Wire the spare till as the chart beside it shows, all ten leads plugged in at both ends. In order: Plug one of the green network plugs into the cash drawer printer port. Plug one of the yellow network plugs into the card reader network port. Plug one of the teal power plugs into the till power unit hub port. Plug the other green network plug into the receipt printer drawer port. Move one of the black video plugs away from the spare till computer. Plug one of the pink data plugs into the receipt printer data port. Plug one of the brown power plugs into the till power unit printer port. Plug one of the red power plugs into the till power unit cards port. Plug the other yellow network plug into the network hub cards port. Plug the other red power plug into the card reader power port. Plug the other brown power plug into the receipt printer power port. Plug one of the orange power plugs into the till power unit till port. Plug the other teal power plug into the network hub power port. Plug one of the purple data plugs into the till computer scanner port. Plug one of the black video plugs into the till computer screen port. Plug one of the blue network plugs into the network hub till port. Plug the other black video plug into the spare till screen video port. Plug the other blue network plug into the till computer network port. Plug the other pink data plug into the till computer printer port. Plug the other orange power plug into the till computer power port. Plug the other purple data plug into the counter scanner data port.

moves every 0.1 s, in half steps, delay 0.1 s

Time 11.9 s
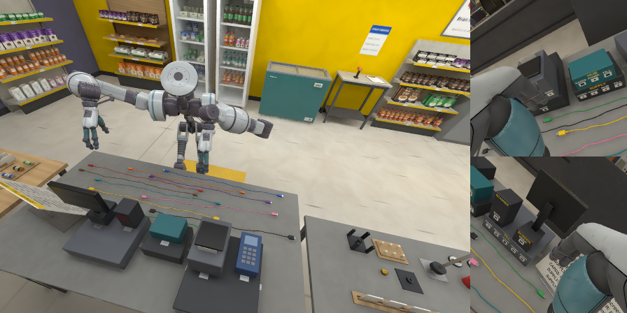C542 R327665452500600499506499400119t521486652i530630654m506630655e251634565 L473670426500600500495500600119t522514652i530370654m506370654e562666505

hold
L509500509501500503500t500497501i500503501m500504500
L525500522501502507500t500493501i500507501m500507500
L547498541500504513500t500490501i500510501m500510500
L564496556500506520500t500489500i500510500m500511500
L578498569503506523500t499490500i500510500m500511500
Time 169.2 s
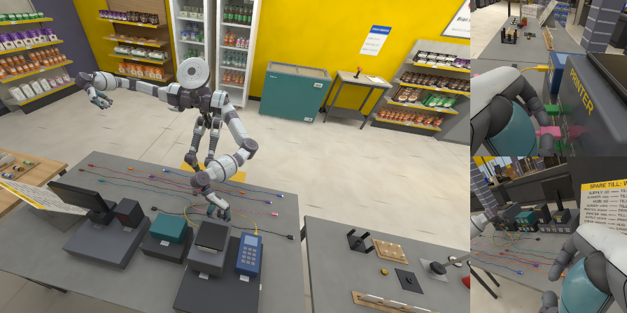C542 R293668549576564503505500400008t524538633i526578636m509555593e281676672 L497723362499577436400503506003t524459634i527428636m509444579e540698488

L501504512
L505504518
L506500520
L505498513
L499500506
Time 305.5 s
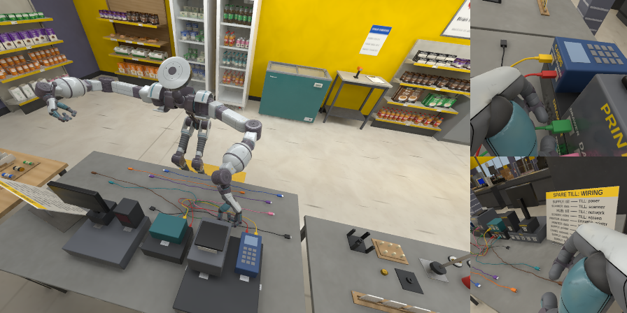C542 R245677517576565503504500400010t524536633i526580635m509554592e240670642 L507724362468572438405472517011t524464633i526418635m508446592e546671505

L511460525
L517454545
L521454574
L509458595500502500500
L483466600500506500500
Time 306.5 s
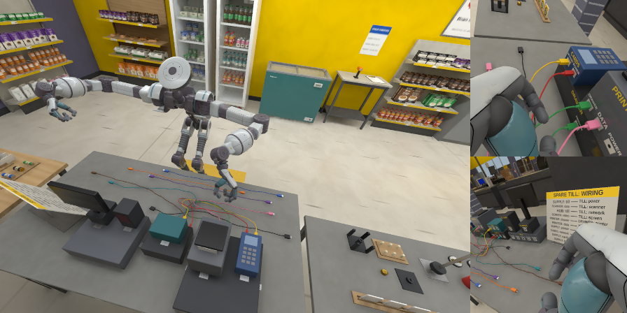C542 R245677517576565503504500400010t524536633i526580635m509554592e240670642 L497710392462571440407474528010t524463633i526420635m508446593e560668523

L386502538496522498500e489496482
L388502539496522498500e486494478
L388502539496524500500e482498476
L388502539496524500500e481496474
L388502537498522499500e476496467
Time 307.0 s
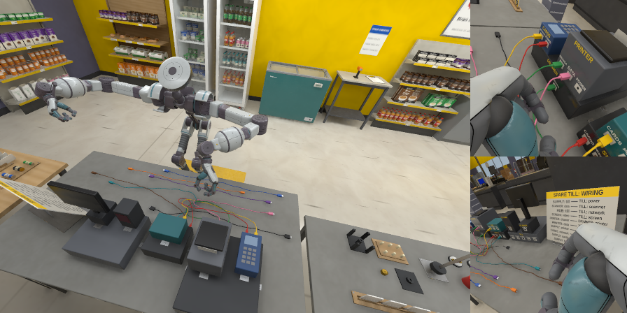C542 R245677517576565503504500400010t524536633i526580635m509554592e240670642 L468710402453569445414477546010t524463633i526420635m508446593e557667518

L388502537496522498500e471494462
L388502537496522500500e467492461
L388502537496522500500
L388500539496524498500
L388500539496524498500e456494456
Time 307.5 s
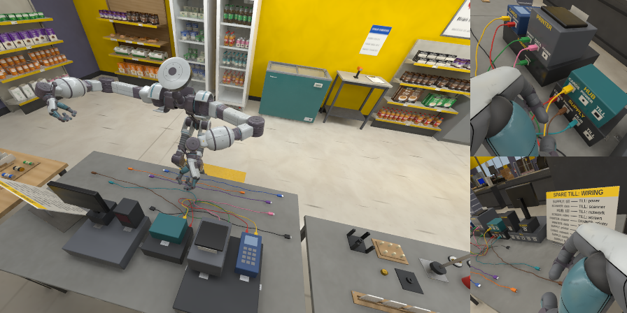C542 R245677517576565503504500400010t524536633i526580635m509554592e240671642 L439711412444568453424480562010t524463633i526420635m508446593e549666508

Re500498500 L388502537496522498500e453490454
L388500537496522500500e451490453
L389508539496522498500e447502452
L387496536496522500500e445496453
L388502537496522498500e435492450
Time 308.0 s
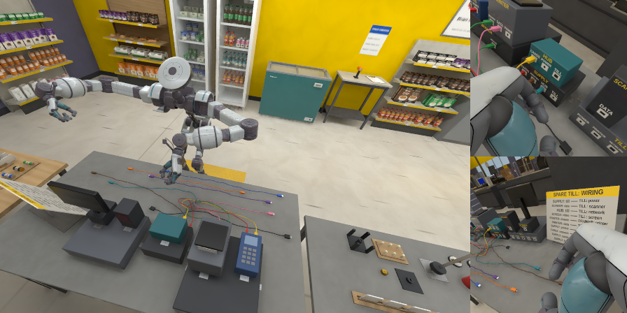C542 R245677517576565503504500400010t524536633i526580635m509554592e240671642 L410711422437567462437484576010t524463633i526420635m508446593e536664496

L388500537496522500500e436494453
Re500496500 L388500537496522500500e429492454
L388502537496522498500e426496455
L388500537496522498500e421494457
L389504539496522498500e420502459
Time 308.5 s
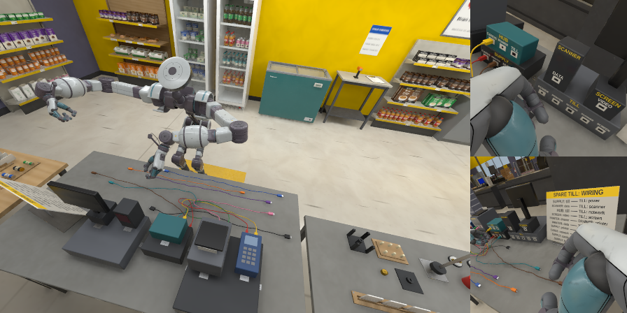C542 R245677517576565503504500400010t524536633i526580635m509554592e240670642 L379711433431567473454489588010t524463633i526420635m508446593e514662482

L388498537496522500500e418500462
L388502537496522500500e419502465
L387498536494522499500e416496468
L388502537494522499500e414496471
L388500539496522500500e412496475
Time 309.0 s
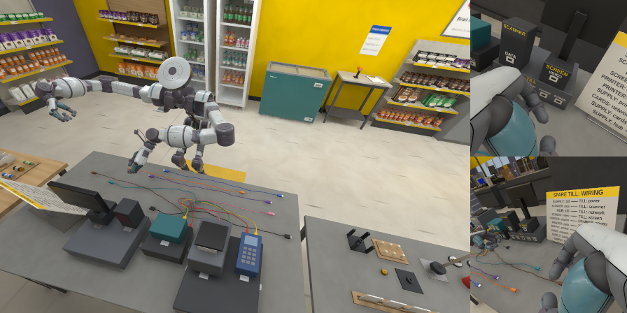C542 R245677517576565503504500400010t524536633i526580635m509554592e240670642 L353711442428568483470492595010t524463633i526420635m508446593e497662474

L388500537496522498500e409502478
L388502539496522498500e407500482
L388500537496522500500e407500486
L388500537496522500500e410498490
L389502535496522500500e404504493
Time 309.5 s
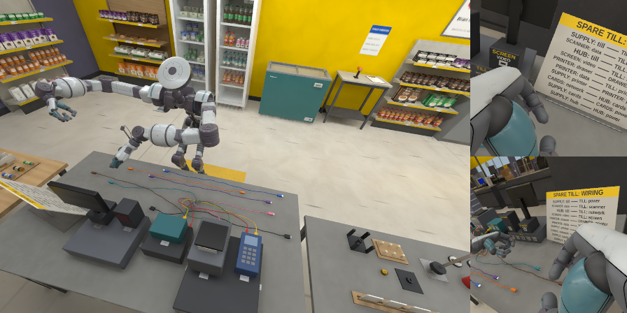C542 R245677517576565503504500400010t524536633i526580635m509554592e240670642 L324712452427568494489496599010t524463633i526420635m508446593e473661469

L389504535496520500500e409506496
L395514533496520500500e408512499
L411538527496516498500e423526500
L432560519496512498500e438542500
L457574511e461554499
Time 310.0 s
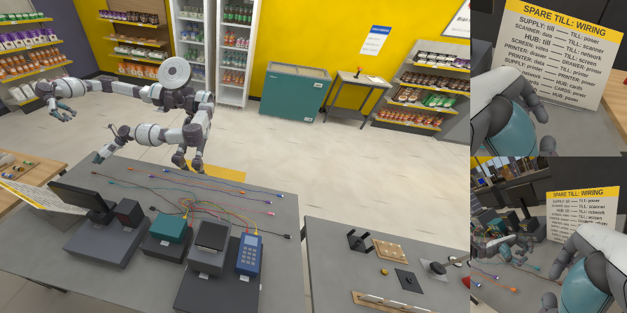C542 R245677517576565503504500400010t524536633i526580635m509554592e240670642 L296717462429570505507500600010t524463633i526420635m508446593e447665469

L476584504e471560500
L487586500e482562501
L487582499e484560501
L491570500499500502500e490550502
L493554501e490538502
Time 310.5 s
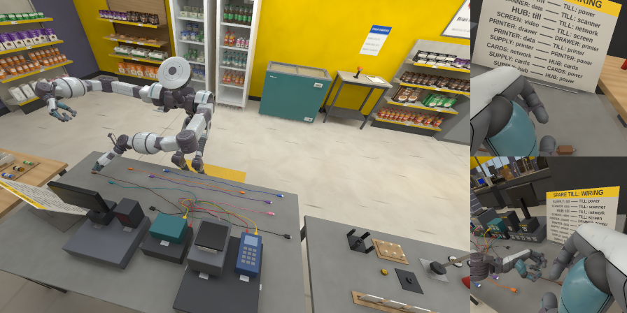C542 R245677517576565503504500400010t524536633i526580635m509554592e240670642 L290735463429570506509501600010t524463633i526420635m508446593e442677469

L496526498
hold
hold
hold
hold
L482510501t500501500i500499500
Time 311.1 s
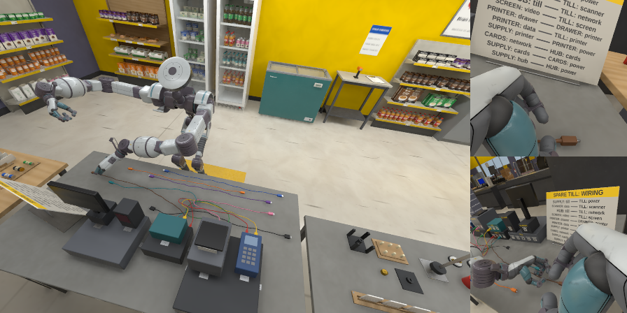C542 R245677517576565503504500400010t524536633i526580635m509554592e240671642 L289742463428569506509501600010t524463633i526420635m508446593e441682469

L465518499
L449526501e451518511
L446528497500502500500t500501500e446514513
L453530498
L468532498
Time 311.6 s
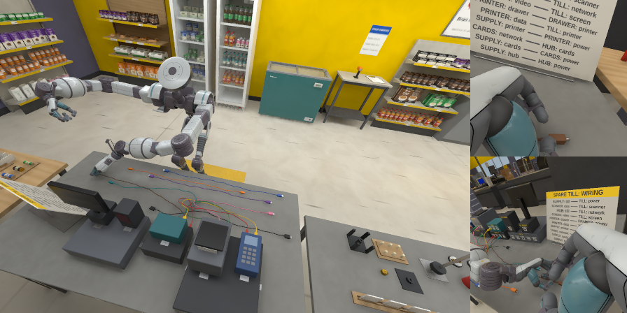C542 R245677517576565503504500400010t524536633i526580635m509554592e240671642 L280747463428569507510501600011t524464633i526419635m508446593e432685471

L480528500
L489524499
L496514500
hold
hold
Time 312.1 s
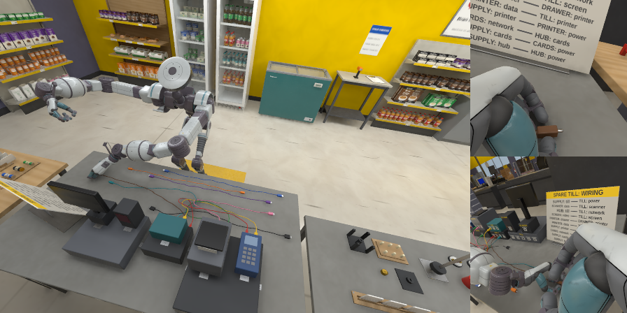C542 R245677517576565503504500400010t524536633i526580635m509554592e240670642 L275753462428569507510501600012t524465633i526419635m508446593e427690473

hold
Lt500497500i500503500
Lt500495500i500505500
hold
Li500505500
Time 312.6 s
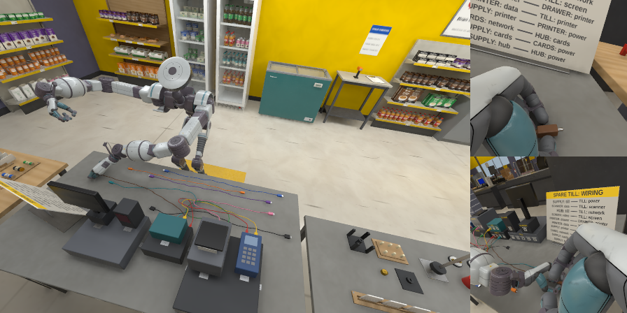C542 R245677517576565503504500400010t524536633i526580635m509554592e240670642 L275753462428569507510501600008t524462633i526421635m508446593e427690473

Li500505500
Lt500499500i500505500
Lt500497500i500505500
Lt500496500i500502500
Lt501497498i501504498
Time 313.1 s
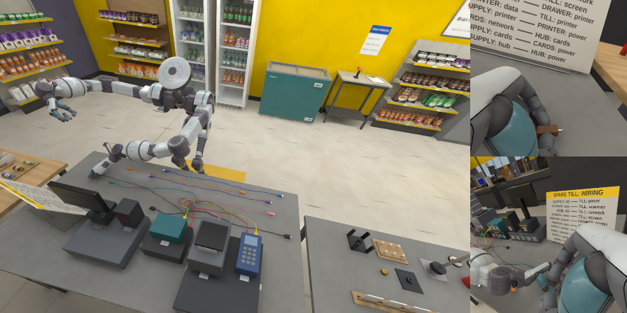C542 R245677517576565503504500400010t524536633i526580635m509554592e240670642 L275753462428569507510501600002t524459633i527428636m508446593e427690473

Lt502487494i503513493m500500497
Lt503479488i504521487m500501496
Lt503477488i504522486
L500488500t503477487m500500496e498486499
L500470500t503476487i504523485m501500496e499476497
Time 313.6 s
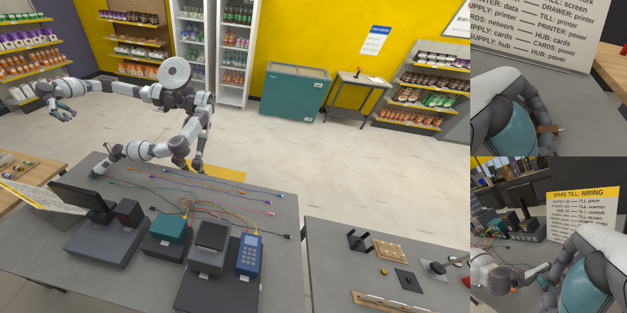C542 R245677517576565503504500400010t524536633i526580635m509554592e240670642 L275753462428569507510501600000t524457633i528430635m508447589e427691473

L502448496500498500500m501500496e500462496
L504436491500496500500m500500496e507458494
L509426476500492500500e507452494
L519422454500484500500m500500496e511452494
L529422436500476500500e513452495
